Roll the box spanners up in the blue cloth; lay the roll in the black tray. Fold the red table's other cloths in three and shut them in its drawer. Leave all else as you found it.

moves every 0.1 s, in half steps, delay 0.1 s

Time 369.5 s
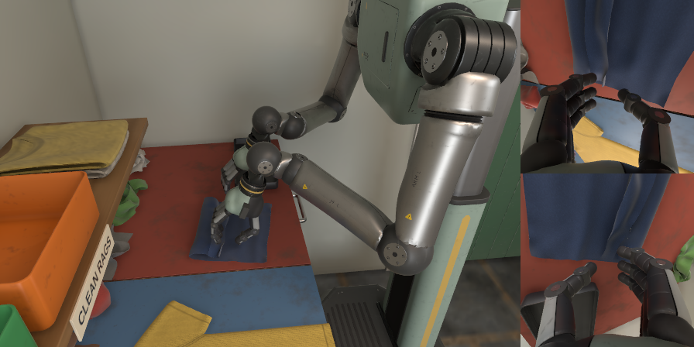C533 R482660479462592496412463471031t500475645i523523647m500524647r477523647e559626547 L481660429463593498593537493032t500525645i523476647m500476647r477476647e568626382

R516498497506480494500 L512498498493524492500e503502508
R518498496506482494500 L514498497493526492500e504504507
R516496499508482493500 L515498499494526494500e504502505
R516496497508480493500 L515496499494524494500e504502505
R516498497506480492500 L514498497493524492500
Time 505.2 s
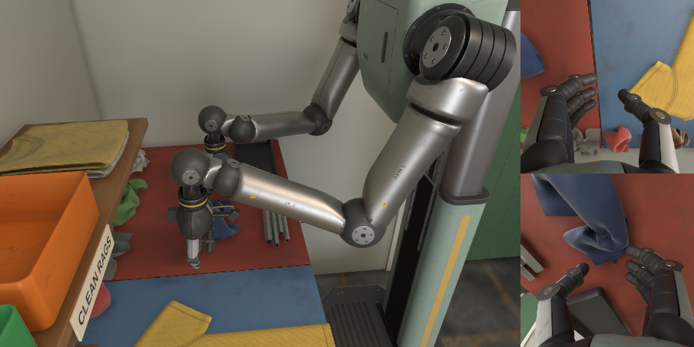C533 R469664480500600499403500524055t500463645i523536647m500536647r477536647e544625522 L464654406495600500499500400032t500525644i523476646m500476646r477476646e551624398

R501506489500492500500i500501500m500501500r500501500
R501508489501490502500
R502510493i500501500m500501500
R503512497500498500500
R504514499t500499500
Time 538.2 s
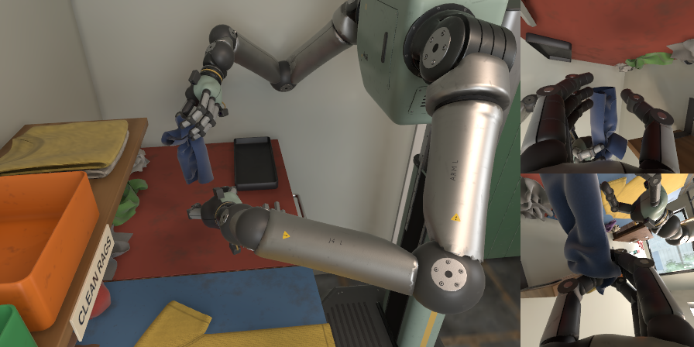C533 R459597451473547416588477459000t500497641i523500644m500513648r477501643e520602557 L470637433464541584408501460041t500530645i523472647m500471647r477471646e565601343

L482490504503524503500t500499500i500501500m500500501r500500501
L484490503505522503500t500496500i500502500m500502500r500502500
L487490504504518501500t500502501m500500501r500500501
L491492503502512499500m500502500r500502500
L496496501500506500500m500501500r500501500
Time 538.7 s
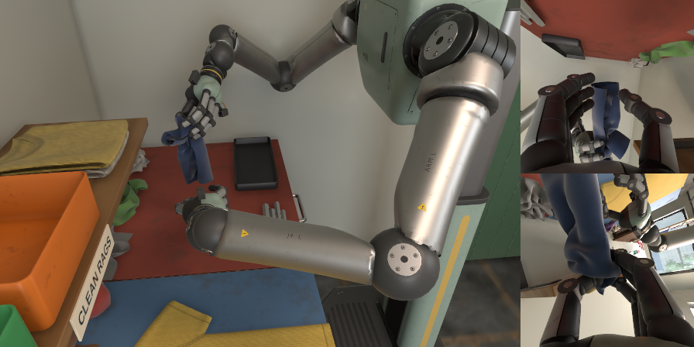C533 R459597451473547416588477459000t500497641i523500644m500513648r477501643e520602557 L465635434481537591402501479036t500526645i523474646m500473647r477473647e551598346

Lt500501500
L503496501
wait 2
R503498501
hold
L499496504500502500500
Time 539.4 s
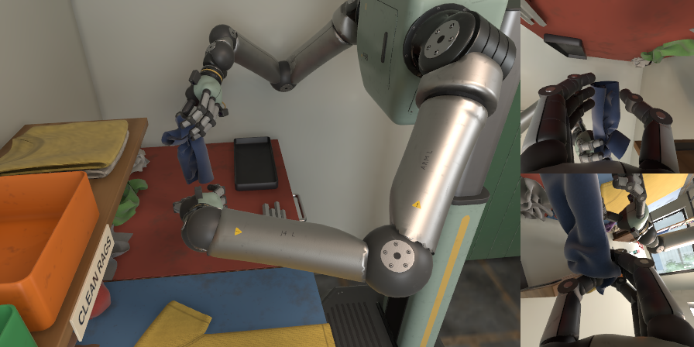C533 R459597451474547416588477459000t500497641i523500644m500513648r477501643e520602557 L464635434482537591402501481036t500528645i523474646m500474647r477474647e549598347

L496492508501506502500
L491488511501510502500
L489488512500514500500
L488486515500516500500
L486484515500516500500
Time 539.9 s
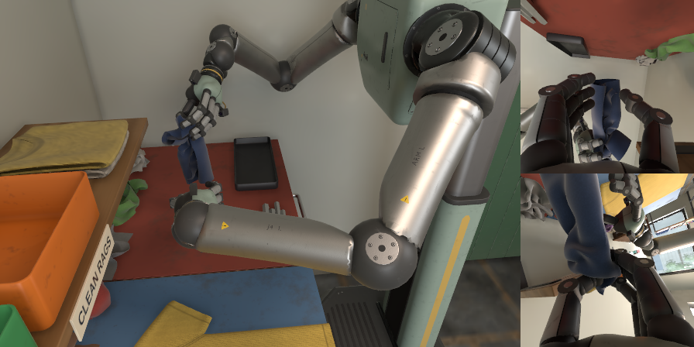C533 R459597451473547416588477459000t500497641i523500644m500513648r477501643e520602557 L463633436488537592401500488036t500528645i523474646m500474647r477474647e542596349

L486484515502516499500
L486482515503516501500
L487482517501516502500
L487484517500516500500
L489486516500516500500e442456536
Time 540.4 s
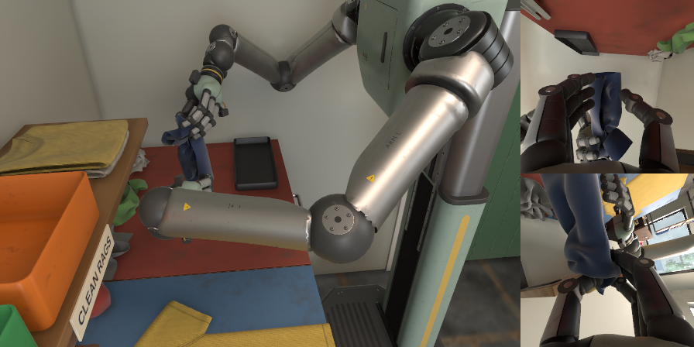C533 R459597451473547416588477459000t500497641i523500644m500513648r477501643e520602557 L458629440504535594400500504036t500528645i523474646m500474647r477474647e526587358

L489488516501514502500e446454533
L493492517501510502500e461468528
L502504499500500500500
L502502499
hold
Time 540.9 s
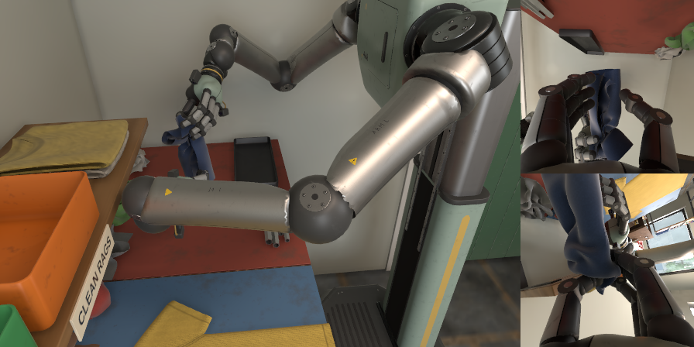C533 R459596451473547416588477459000t500497641i523500644m500513648r477501643e520602557 L457628442508535593400500509036t500528645i523474646m500474647r477474647e523584360

hold
hold
hold
hold
hold
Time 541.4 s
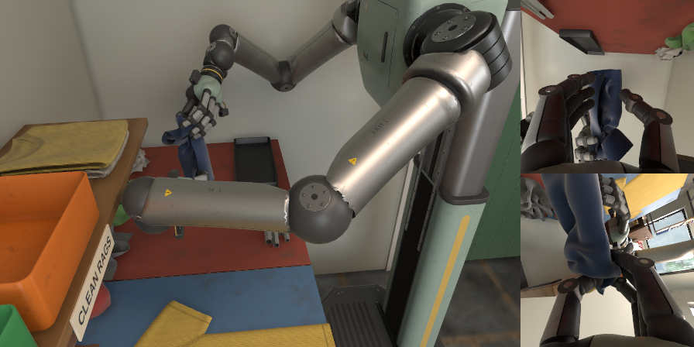C533 R459597451474547416588477459000t500497641i523500644m500513648r477501643e520602557 L457628442508535593400500509036t500528645i523474646m500474647r477474647e523585360

hold
hold
hold
hold
hold
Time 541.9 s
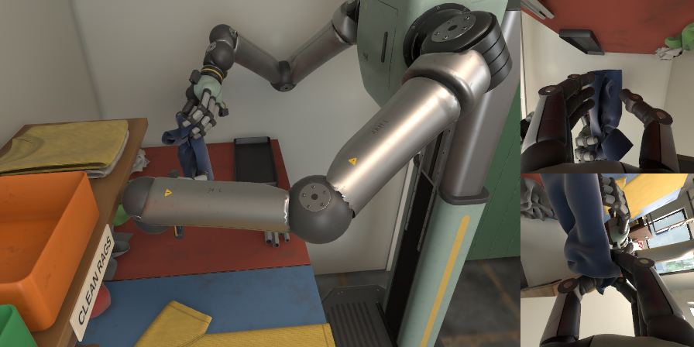C533 R459596451474547416588477459000t500497641i523500644m500513648r477501643e520602557 L457628442508535593400500509036t500528645i523474646m500474647r477474647e523585360

R506500500 L506498500m500501500r500501500
R511500501 L510500499t500498500i500501500m500502500r500502500
R517500501 L517502501t500497500e508500491
R519498500 L520500502t500493498i500504499m500504499r500504499
R521498499 L522500501t500498500i500502500m500502500r500502500
R523500501 L523500501t500496499m500503499r500503499
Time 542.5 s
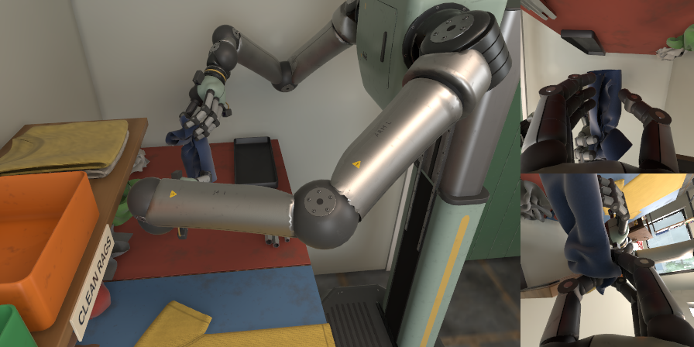C533 R462597451473547416588477459000t500497641i523500644m500513648r477501643e522602558 L460629442508535593400500509032t500525645i523475646m500476647r477476647e525585358

R523502501 L523500501t500501501m500501500r500501500
R522500501 L523500499t500498500i500503500m500503500r500503500
R522500501 L521500499t500498500i500502500m500501500r500501500
R522502501 L523502501t500500501i500501500
R521500499 L522500501t500498500i500503500m500502500r500502500
